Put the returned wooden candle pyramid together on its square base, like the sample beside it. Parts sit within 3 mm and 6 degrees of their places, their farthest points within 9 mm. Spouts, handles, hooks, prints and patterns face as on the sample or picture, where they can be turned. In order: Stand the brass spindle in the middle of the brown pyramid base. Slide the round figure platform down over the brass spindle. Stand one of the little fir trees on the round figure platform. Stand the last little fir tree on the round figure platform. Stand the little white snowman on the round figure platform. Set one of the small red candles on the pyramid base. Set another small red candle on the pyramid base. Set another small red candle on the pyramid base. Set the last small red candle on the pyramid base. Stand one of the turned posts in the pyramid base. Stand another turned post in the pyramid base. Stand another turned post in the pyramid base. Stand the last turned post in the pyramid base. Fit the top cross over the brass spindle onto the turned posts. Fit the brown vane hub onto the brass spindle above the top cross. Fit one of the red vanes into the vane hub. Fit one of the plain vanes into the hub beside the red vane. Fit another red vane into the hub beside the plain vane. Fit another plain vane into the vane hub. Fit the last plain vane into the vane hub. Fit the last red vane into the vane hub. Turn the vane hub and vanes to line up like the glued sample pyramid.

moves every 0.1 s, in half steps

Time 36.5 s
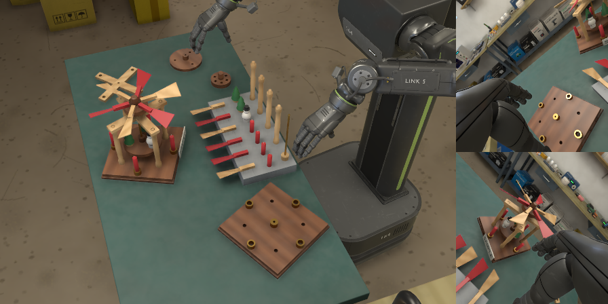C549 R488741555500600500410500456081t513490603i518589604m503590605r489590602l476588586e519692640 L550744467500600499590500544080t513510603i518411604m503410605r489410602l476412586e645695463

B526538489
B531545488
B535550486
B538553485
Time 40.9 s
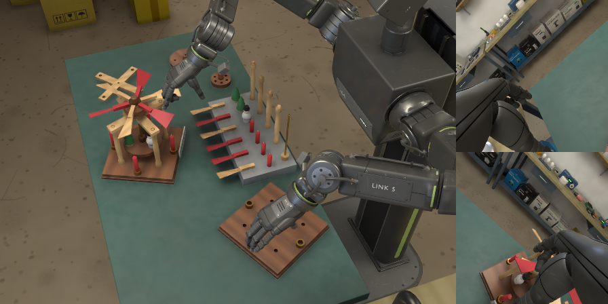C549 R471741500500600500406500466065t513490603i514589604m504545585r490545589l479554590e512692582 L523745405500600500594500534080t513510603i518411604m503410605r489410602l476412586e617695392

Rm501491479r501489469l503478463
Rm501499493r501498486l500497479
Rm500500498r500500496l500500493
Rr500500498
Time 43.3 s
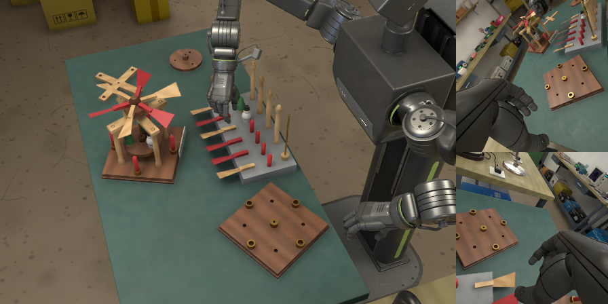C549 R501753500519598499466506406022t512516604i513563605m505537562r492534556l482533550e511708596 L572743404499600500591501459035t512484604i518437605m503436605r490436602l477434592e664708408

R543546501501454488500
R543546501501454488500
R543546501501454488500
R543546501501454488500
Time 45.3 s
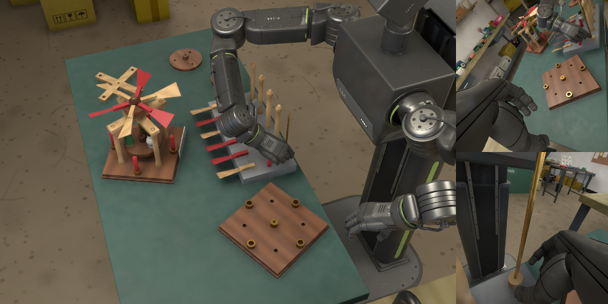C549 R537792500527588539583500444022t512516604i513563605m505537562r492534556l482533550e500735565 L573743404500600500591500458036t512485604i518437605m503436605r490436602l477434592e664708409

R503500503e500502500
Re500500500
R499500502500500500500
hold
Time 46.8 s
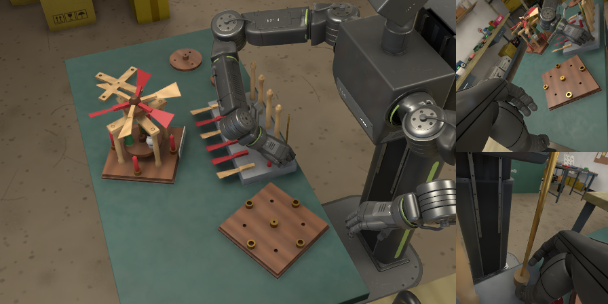C549 R538796502526588539584500445018t512518604i512560605m505537562r492534556l482533550e500737566 L573743404500600500591500458036t512485604i518437605m503436605r490436602l477434592e664708409

R507524512t500504500i500495500
R504510507t500504500i500495500
Ri500495500
Rt500504500i500494500
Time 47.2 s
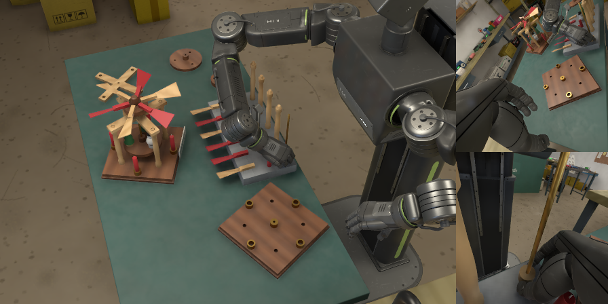C549 R539799503526588539584500445011t513522604i513555606m505537562r492534556l482533550e500739567 L573743404500600500591500458036t512485604i518437605m503436605r490436602l477434592e664708409

Rt500504500i500496500
Rt500503499i500496498r500500499
Rt501508498i502491497m500500498r500500498l500500499
Rt501511497i502488496m500500497r500500497l501500498
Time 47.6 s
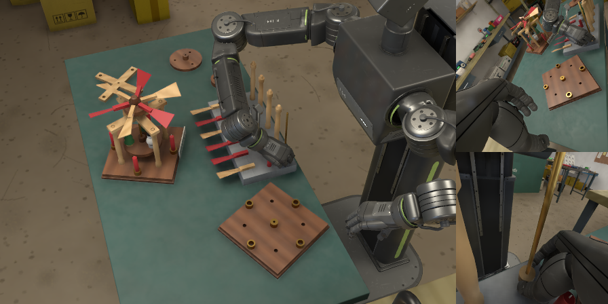C549 R539799503526588539584500445010t513523604i513554605m505537562r492534555l482533550e500739567 L573743404500600500591500458036t512485604i518437605m503436605r490436602l477434592e664708409

Ri502489497
Rt501512497m500500497r500500498l501501498
R503498505r500500498l501500498
Rm500500497r500500498l500500498
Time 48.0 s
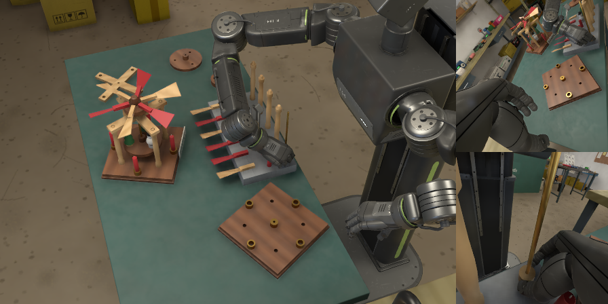C549 R539799503526588539584500445009t512523604i513553605m505537558r492534552l483533547e500739567 L573743404500600500591500458036t512485604i518437605m503436605r490436602l477434592e664708409

hold
Rm500500497r500500498l500500498
hold
hold
R501478502t502511497m500500498r500501498l500501499e498482501
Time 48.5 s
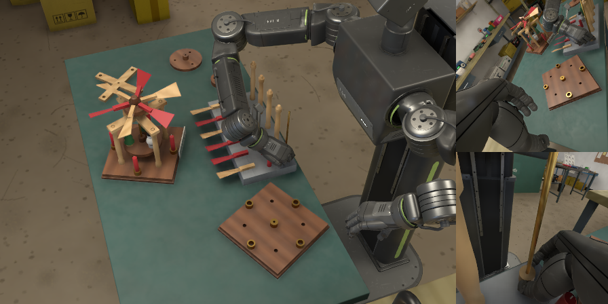C549 R539798503526588539584500445009t512524604i513554605m505537555r492534550l482533545e500739567 L573743404500600500591500458036t512485604i518437605m503436605r490436602l477434592e664708409

R499458502
R501436498
R499432489500504500500
R493444457500512500500m500501499r500501499l500501499
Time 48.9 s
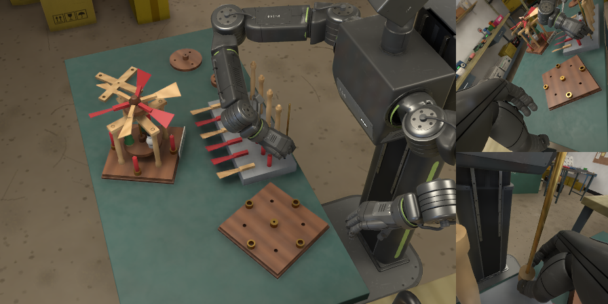C549 R538788502526588539583500444009t513524604i513554605m505537553r492534548l482534544e500734567 L573743404500600500591500458036t512485604i518437605m503436605r490436602l477434592e664708409

R486464422500524500500e496486451
R479480391500532500500e498494429
R475488375500536500500e501496418
R475490369500536500500r499501499e506500415
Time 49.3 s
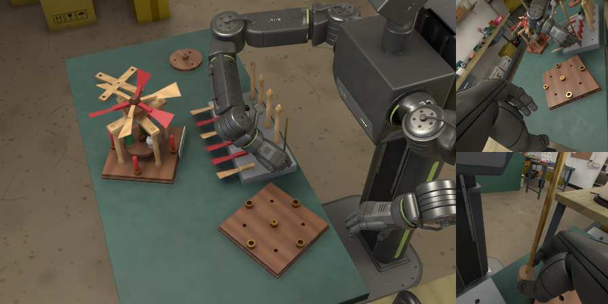C549 R535785486532588535573500432010t513524604i513554605m505538552r492535548l482535543e499732557 L573743404500600500591500458036t512485604i518437605m503436605r490436602l477434592e664707409

R475490369500538500500e510500414
R477490370498538501500e514500415
R476492372498538501500e519502412
R479500385498534501500e521506419
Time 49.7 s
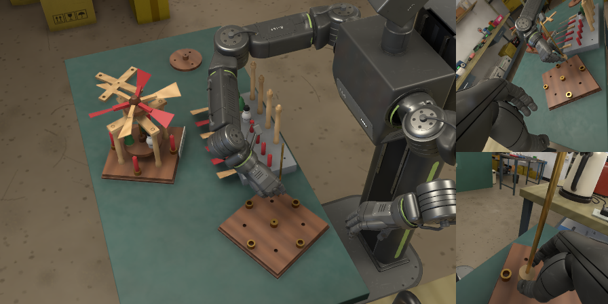C549 R531783460540588526555500416010t513524604i513554605m505538552r491536547l482535543e502732541 L573743404500600500591500458036t512485604i518437605m503436605r490436602l477434592e664708409

R482508404498530501500
R488524437498520501500
R494534467
R497530489
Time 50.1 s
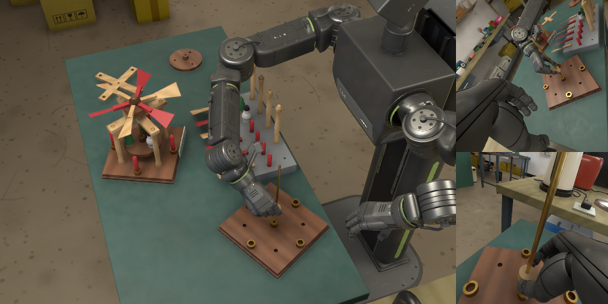C549 R529787449542588522545500411010t513524604i513554605m505538552r491536547l482535543e505735532 L573743404500600500591500458036t512485604i518437605m503436605r490436602l477434592e664708409

hold
hold
hold
hold
R499506502502502501500
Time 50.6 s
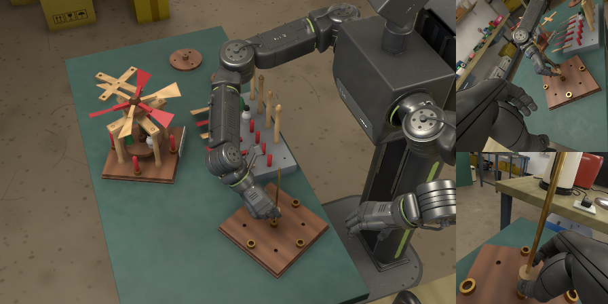C549 R528788448542588521545500411010t513524604i513554605m505538552r491536547l482535543e505736531 L573743404500600500591500458036t512485604i518437605m503436605r490436602l477434592e664708409

R500512500
R500512500
hold
hold
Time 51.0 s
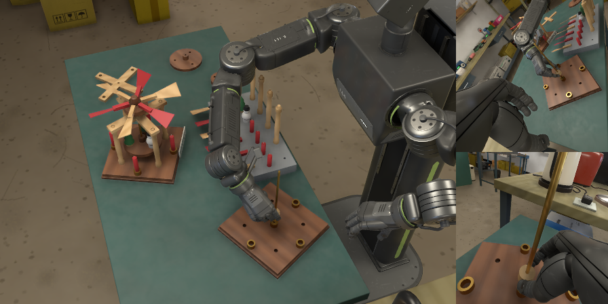C549 R528790448542588522544501410010t513524604i513554605m505538552r491536547l482535543e506737531 L573743404500600500591500458036t512485604i518437605m503436605r490436602l477434592e664708409

hold
R501502502
R499506502
R499508502
R501508502
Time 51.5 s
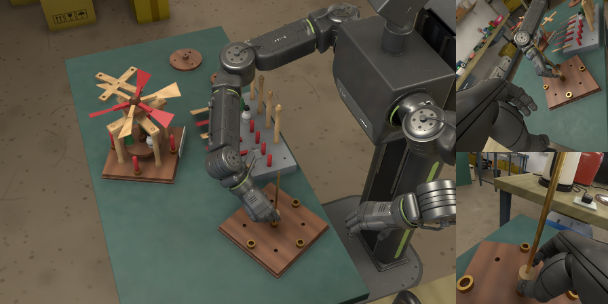C549 R528791448542588522544501410010t513524604i513554605m505538552r491536547l482535543e506738531 L573743404500600500591500458036t512485604i518437605m503436605r490436602l477434592e664708409

hold
R501502502
hold
hold
hold
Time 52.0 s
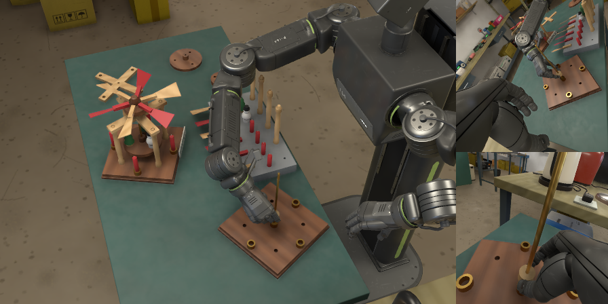C549 R528792448542588522544501410010t513524604i513554605m505538552r491536547l482535543e506739531 L573743404500600500591500458036t512485604i518437605m503436605r490436602l477434592e664708409

R501508502
R501516502
R501522502
R501520502
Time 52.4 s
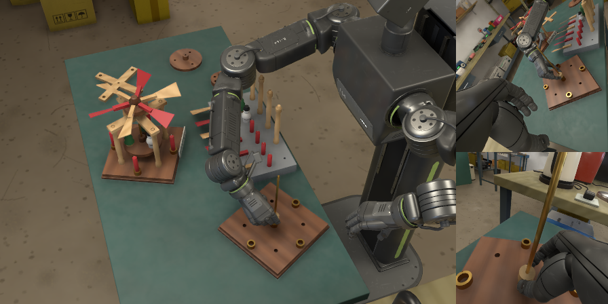C549 R528794448542588522544501410010t513524604i513554605m505538552r491536547l482535543e506740530 L573743404500600500591500458036t512485604i518437605m503436605r490436602l477434592e664708409

R501518502
R501516502
hold
hold
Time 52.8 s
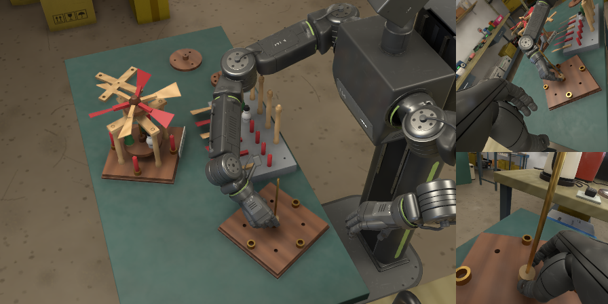C549 R528797448542588522544501410009t513524604i513554605m505538552r491536547l482535543e507742530 L573743404500600500591500458036t512485604i518437605m503436605r490436602l477434592e664708409

R501500502
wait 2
Rt501506499i501494499
R501498502t499500500i500499500e500492492
Rt500499500i500501500e501492496
R499496502t500498500i500501500
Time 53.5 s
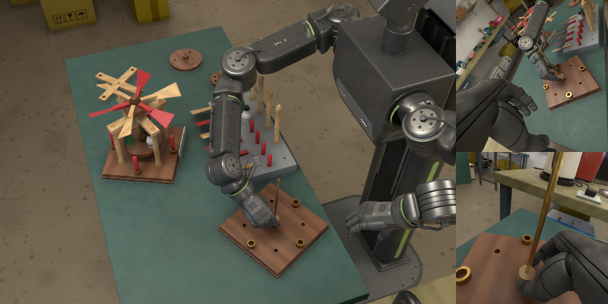C549 R528797448542588522544501410012t513522605i513555606m505538552r491536547l482535543e507741530 L573743404500600500591500458036t512485604i518437605m503436605r490436602l477434592e664708409

R492480498t500498500i500502500
R483460493t500501500i500499500
R471432486t500496500i500505500
R460414485i500506500m500499504r500500501l500500502
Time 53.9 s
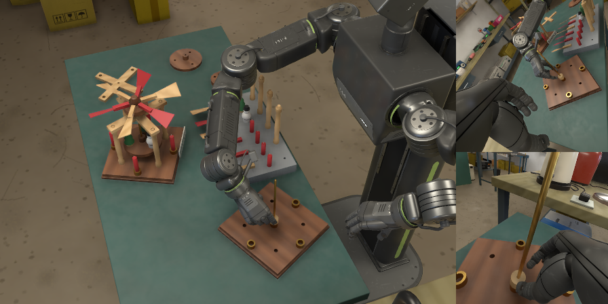C549 R525790446542588522544501410015t513520605i513558606m505538553r491536547l482535543e507738529 L573743404500600500591500458036t512485604i518437605m503436605r490436602l477434592e664707409

R451404499500504500500m500500505r500498505l500499503e496452493
R444410523501510498500t500498500m500500505r500499504l501498505e486448523
R446436562501520498500i499501500m500500505r500499506l500499503
R451466599501530498500m500499504r500499504l500500502
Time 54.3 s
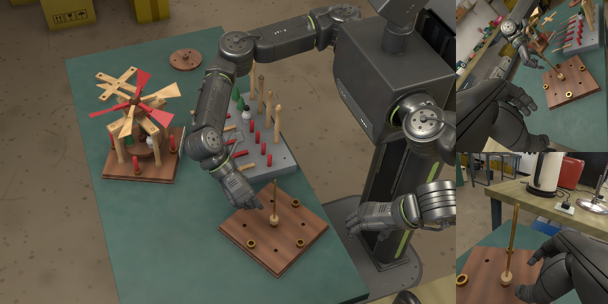C549 R515776451544588519537501407020t513517604i513562606m505537559r491534553l482533547e504730533 L573743404500600500591500458036t512485604i518437605m503436605r490436602l477434592e664708409

R457486623501534498500m500499504l500500501
R459496632499536496500l500500501e475488657
R461498632499536496500r500500501e491486653
R461500630501536496500l500500501e505486652
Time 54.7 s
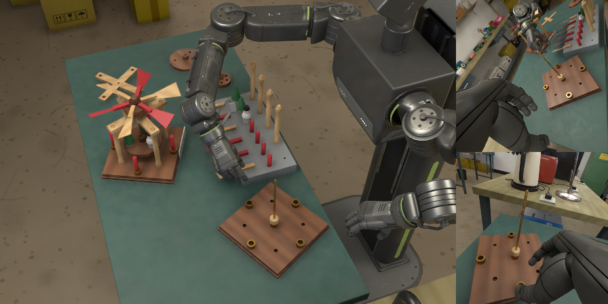C549 R508775473548587508516500401019t513517604i512562606m505536562r491534555l481534548e499727560 L573743404500600500591500458036t512485604i518437605m503436605r490436602l477434592e664707409

R463500631501536498500l501500501e516490643
R461500630501536498500e529496642
R461500632501536496500e537496632
R461500632501534496500l500499501e547498626
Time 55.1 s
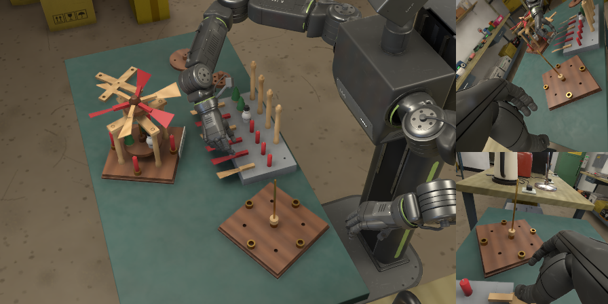C549 R501775495550587497494500400020t513517604i512562606m505536562r491534555l482533549e503726585 L573743404500600500591500458036t512485604i518437605m503436605r490436602l477434592e664708409

R463502633501534496500e557498621
R463502631501534498500
R461502630501536498500
R461502630501536498500
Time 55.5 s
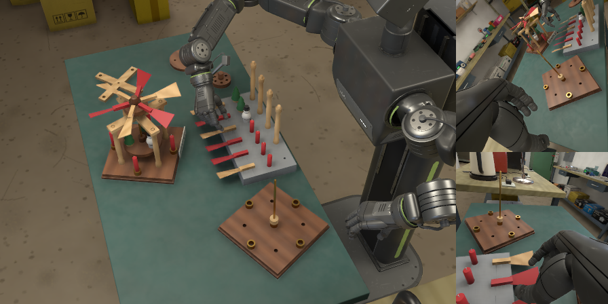C549 R494775517549586486473500404020t513517604i512562606m505536562r491534555l482533550e514726606 L573743404500600500591500458036t512485604i518437605m503436605r490436602l477434592e664709409

R461506630501536496500
R461508630501536496500e575506576
R461514630501536498500
R464518629501534498500
